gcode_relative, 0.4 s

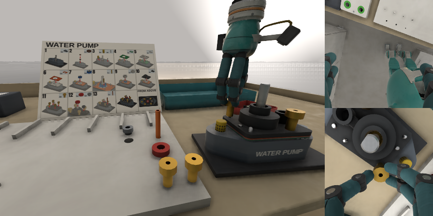R 378 -326 113, -1 0 -100, -30 95 0, 16, tips 0 -16 144, 12 16 146, -12 17 146. L 344 275 398, 0 0 -100, 0 -100 0, 126, tips 0 75 145, 12 -74 147, -12 -74 147. Base. Head -29 18. Camera 190 -45 189, 83 -45 -31, -48 -88 0

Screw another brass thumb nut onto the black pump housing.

T1 G91 G1 X-2.2 Y-0.2 Z0.0 A-0.1 B-0.1 C-49.2 S0.8
